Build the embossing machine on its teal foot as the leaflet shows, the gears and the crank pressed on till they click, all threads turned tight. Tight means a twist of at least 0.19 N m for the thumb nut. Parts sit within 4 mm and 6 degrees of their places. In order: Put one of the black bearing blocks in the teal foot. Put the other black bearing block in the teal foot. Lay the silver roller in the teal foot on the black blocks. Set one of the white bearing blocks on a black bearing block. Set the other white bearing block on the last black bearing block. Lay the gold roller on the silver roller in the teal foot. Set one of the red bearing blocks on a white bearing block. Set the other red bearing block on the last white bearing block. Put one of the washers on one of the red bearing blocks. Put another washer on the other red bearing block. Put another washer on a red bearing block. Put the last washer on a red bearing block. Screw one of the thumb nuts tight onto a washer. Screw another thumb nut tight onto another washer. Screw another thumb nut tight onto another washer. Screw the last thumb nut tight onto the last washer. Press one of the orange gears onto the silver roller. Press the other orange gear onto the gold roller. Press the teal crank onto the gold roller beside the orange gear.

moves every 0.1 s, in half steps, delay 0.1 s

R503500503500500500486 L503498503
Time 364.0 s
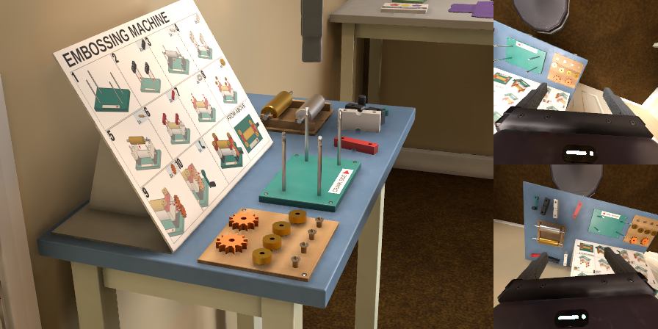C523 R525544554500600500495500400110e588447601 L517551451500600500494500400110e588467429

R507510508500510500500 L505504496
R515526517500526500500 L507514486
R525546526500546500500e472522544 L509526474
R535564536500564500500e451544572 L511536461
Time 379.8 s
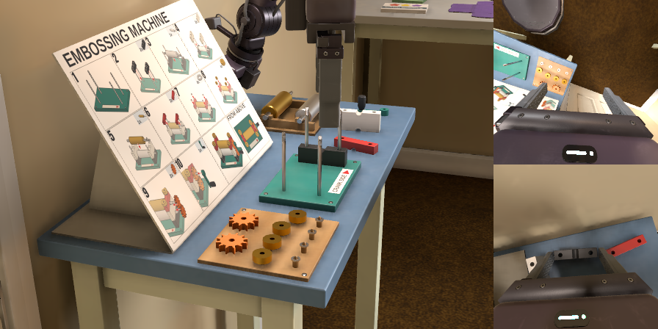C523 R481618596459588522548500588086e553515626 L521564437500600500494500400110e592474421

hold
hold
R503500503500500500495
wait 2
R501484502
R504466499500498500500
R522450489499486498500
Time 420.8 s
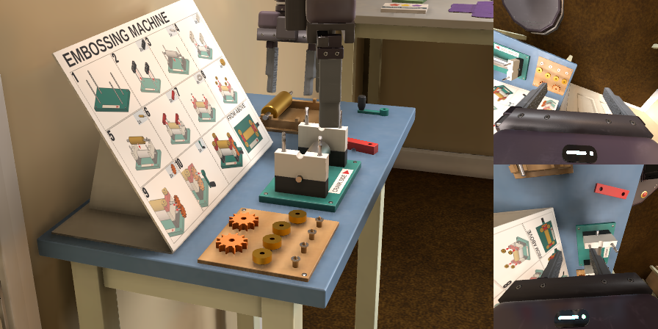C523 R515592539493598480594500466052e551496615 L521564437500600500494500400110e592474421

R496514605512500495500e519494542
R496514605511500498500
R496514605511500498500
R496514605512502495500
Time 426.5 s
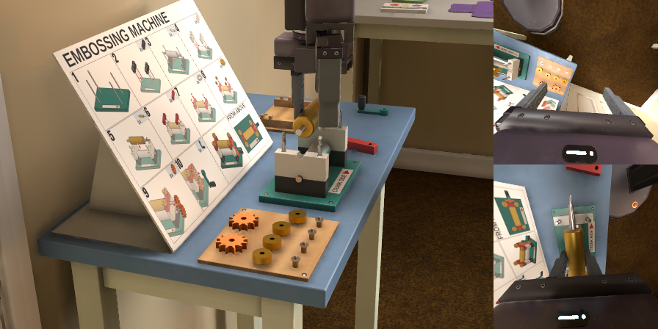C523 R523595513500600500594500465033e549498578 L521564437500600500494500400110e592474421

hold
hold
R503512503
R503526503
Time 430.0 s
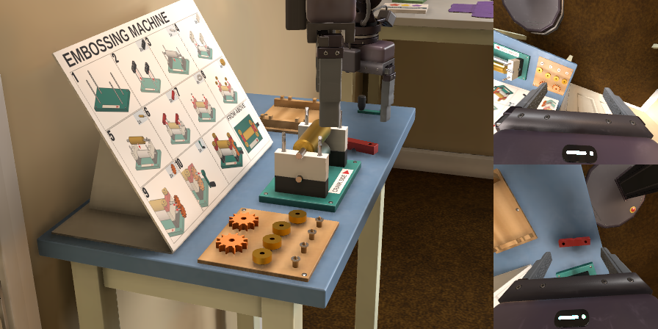C523 R546607549500600500582500442096e549502614 L521564437500600500494500400110e592475421

R501516502
hold
hold
R502512506
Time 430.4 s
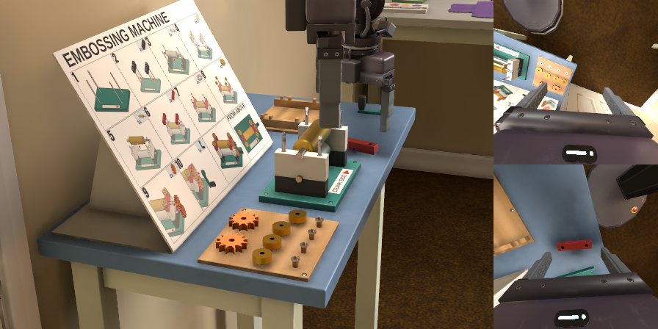C523 R546610549500600500582500442096e549504613 L521564437500600500494500400110e592475421

R501526507
R501538507
R501540504
R503534503
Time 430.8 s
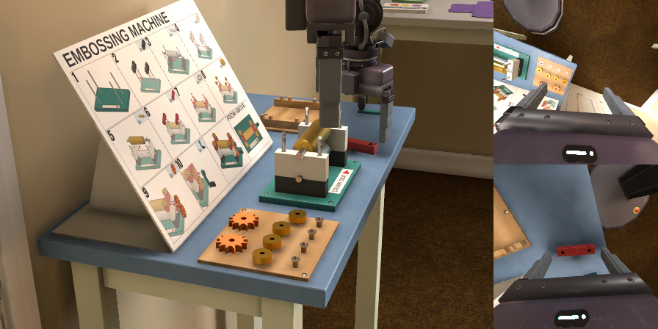C523 R546617550500600500582500442096e548508613 L521564437500600500494500400110e592474421

R501522502
R501512502
hold
hold
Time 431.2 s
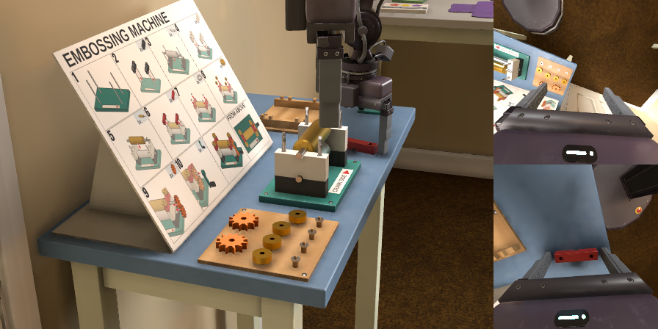C523 R546621550500600500582500442096e548512612 L521564437500600500494500400110e592474421

R501498502500500500479
hold
hold
hold
hold
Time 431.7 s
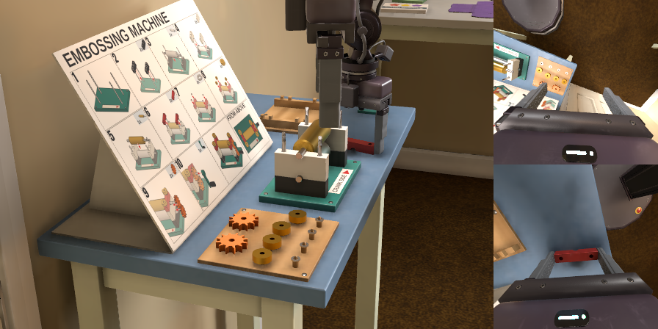C523 R546621550500600500582500442079e548512612 L521564437500600500494500400110e592475421

hold
hold
R504498502500500500495
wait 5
R501484502
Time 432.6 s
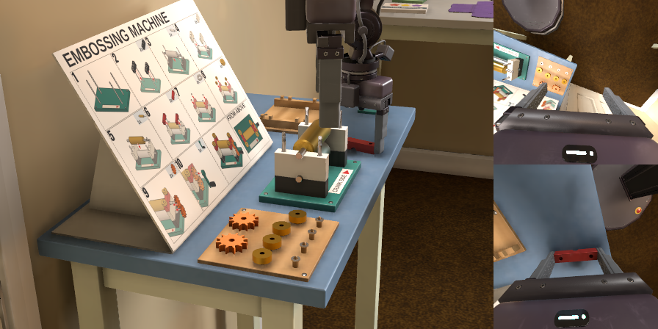C523 R546621550500600500582500442079e548512612 L521564437500600500494500400110e592474421

R500468500e502476499
R496448495500498500500
R491430487500494500500
R479424470500490500500
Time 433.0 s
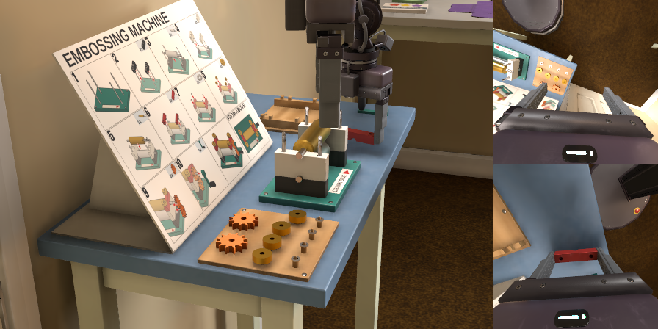C523 R545614549500600500582500443079e548507613 L521564437500600500494500400110e592474421

R466428452500484500500
R458434443500480500500
R454438439500480500500e499460442
R458446443500482500500e501466443
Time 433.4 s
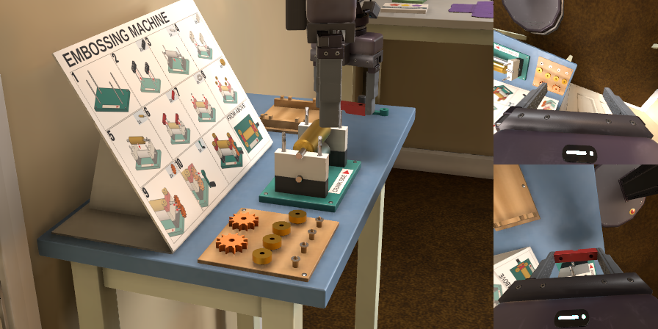C523 R538599540500600500588500453079e548498606 L521564437500600500494500400110e592475421

R466454452500484503500
R477466467498488501500
R486478481500492500500
R493490492
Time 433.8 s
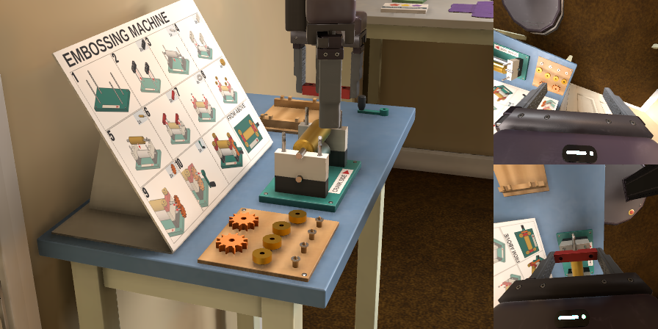C523 R530589529500600500593500464079e548492596 L521564437500600500494500400110e592474421

hold
hold
hold
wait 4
R503514503498500501500
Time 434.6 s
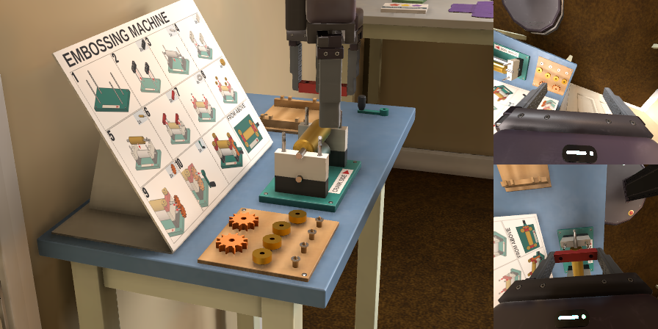C523 R529588527500600500594500465079e549492594 L521564437500600500494500400110e592474421

R503528503
R503528503
R503520500
R503516500
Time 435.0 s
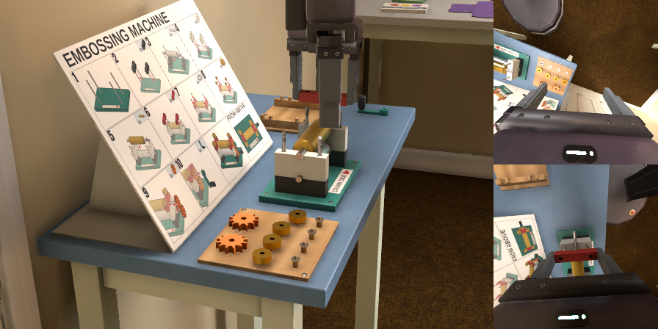C523 R529592528500600500594500465079e548495594 L521564437500600500494500400110e592474421

R503514503497500500500
R501512504495500497500
R500512506492500497500
R501512504
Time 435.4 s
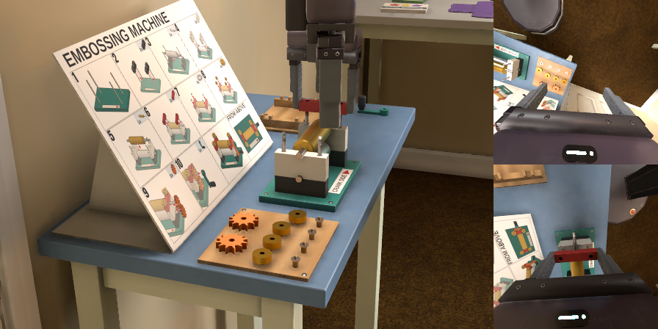C523 R529596528501600498594498465079e547497595 L521564437500600500494500400110e592474421

R502512506
R502508506
R502504506
hold
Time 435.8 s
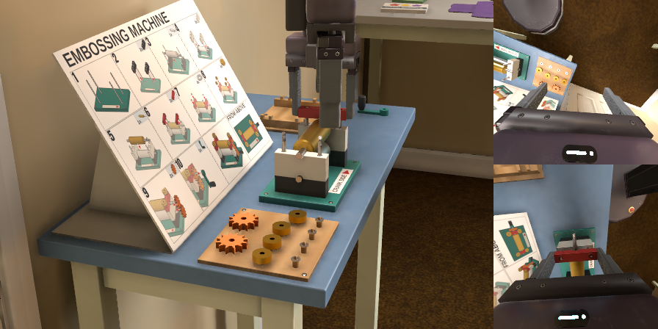C523 R529598527501600495594497466079e547499597 L521564437500600500494500400110e592474421

hold
R503506503504500502500
R504512502508500503500
R504514502507500502500
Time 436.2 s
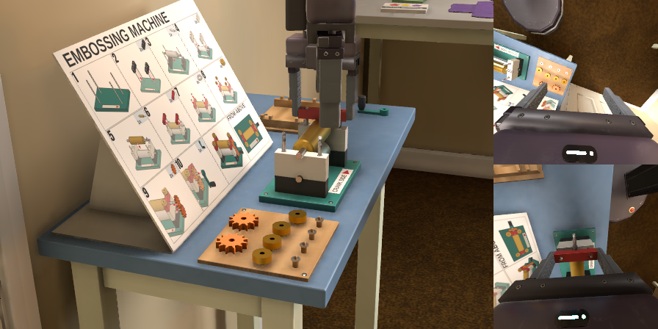C523 R529599527501600496594498465079e547499596 L521564437500600500494500400110e592474421

R503512503
R503506503
hold
hold
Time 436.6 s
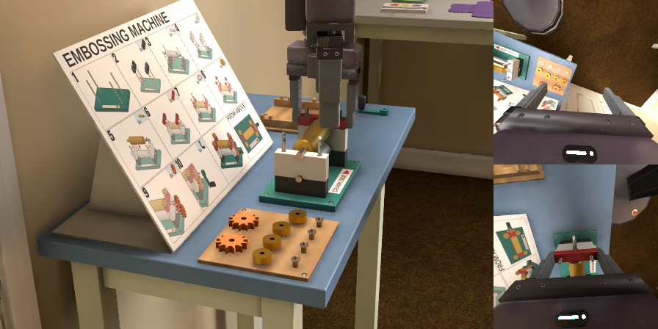C523 R529602527500600499594500465079e546500593 L521564437500600500494500400110e592474421

R503500503500500500515
hold
hold
hold
hold
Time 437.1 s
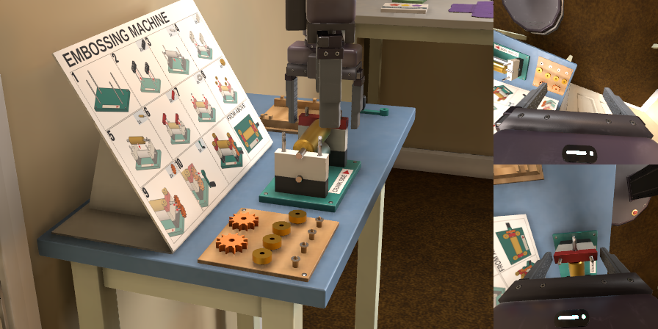C523 R529602528500600499594500465094e546501593 L521564437500600500494500400110e592474421

hold
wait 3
R501478502e503484495
R503456503500502500503
R499436511500504503500
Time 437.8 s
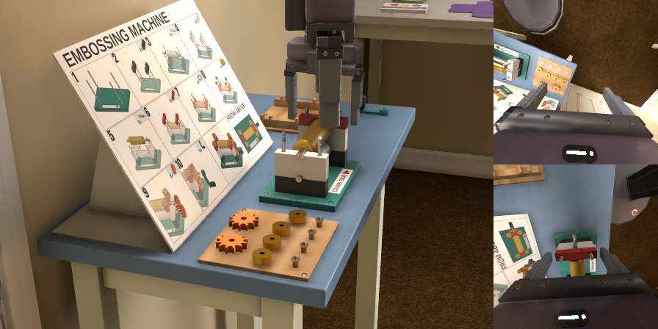C523 R529599528500600499594500465094e547499593 L521564437500600500494500400110e592474421

R491432526498510504500
R479462558495524507500
R466502586492536512500e511504586
R461524598491542514500e515514590
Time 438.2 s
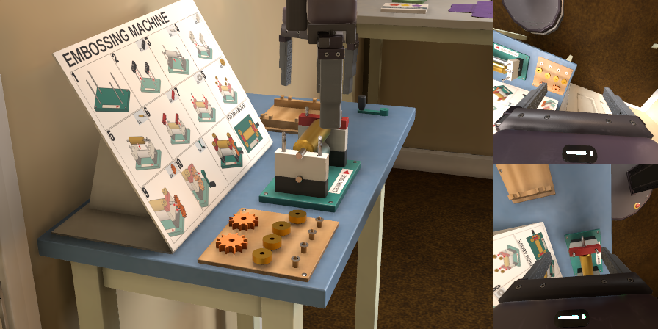C523 R525589536495600497588503453097e549493602 L521564437500600500494500400110e592474421

R461524598491542514500e520518586
R464524598492542515500e524520582
R463524597493540514500e528522577
R461524598493540514500e531524571
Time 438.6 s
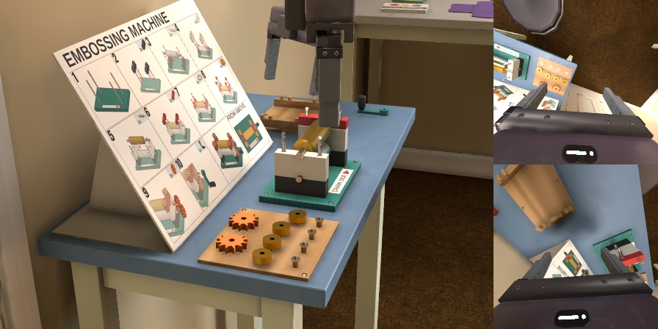C523 R516595558483598494568508427097e554496623 L521564437500600500494500400110e592474421

R462524600492542515500e535524567
R462524600492542515500e537522561
R461524601492542515500
R461522601492542515500
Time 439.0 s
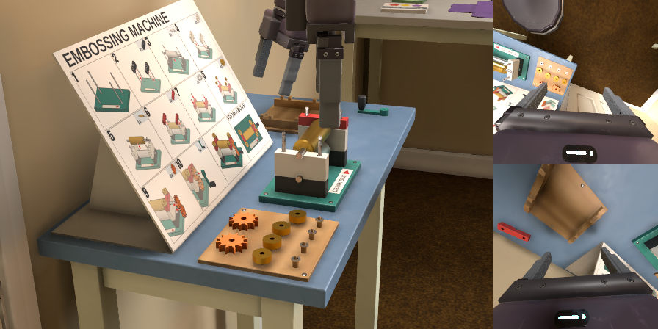C523 R507600580471596496540509409097e562501639 L521564437500600500494500400110e592475421

R462522600492540515500
R462524600492540515500e536520538
R464524598492540512500
R466520591492538512500
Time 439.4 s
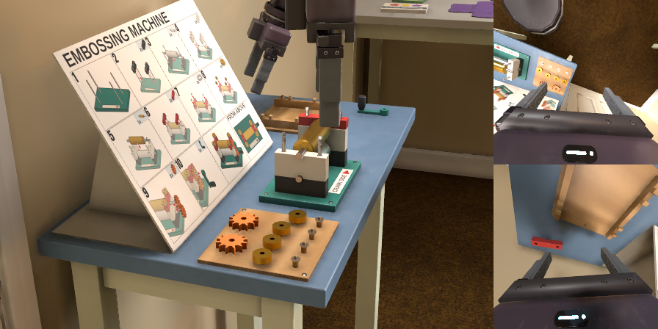C523 R498606602460592501509505401097e571507649 L521564437500600500494500400110e592474421

R471518579495534512500
R479510558495524510500
R488506537497514505500
R495502518500508503500
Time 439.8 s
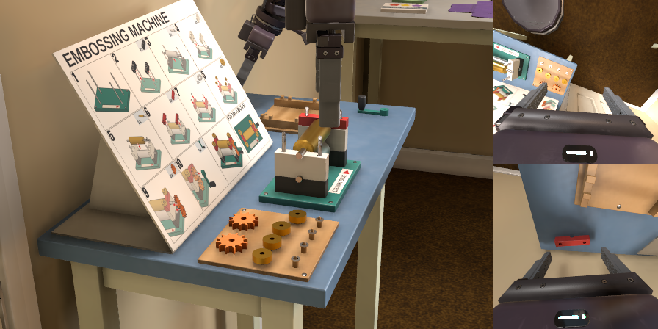C523 R492609618454589507486500401097e576511654 L521564437500600500494500400110e592474421

hold
hold
hold
hold
hold
